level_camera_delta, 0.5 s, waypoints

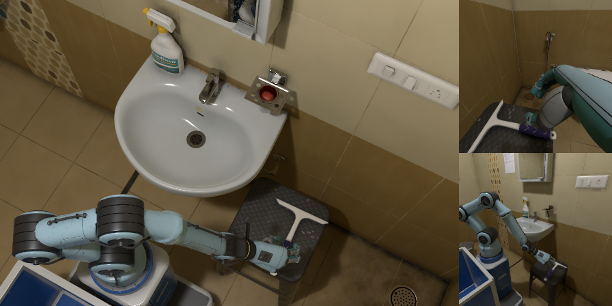R 209 1841 434, 41 81 42, 84 -15 -53, 44, tips 18 25 148, 28 86 149, 8 86 149, -12 48 78, -26 47 71. Camera 2456, 1 93 38, 100 -1 0

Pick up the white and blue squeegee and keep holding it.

R505573503495489504501t500500500i500500500m500501500l500500500
